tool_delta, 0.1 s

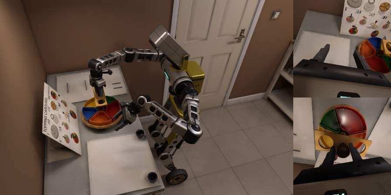R -269 962 1084, 0 100 0, 66 0 -75, 43. L -136 950 826, -71 69 -13, -19 0 98, 76. Base. Camera 1188, 2 68 74, 100 -3 0

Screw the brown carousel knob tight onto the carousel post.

R500500500500500499500 L500500500 B500500500
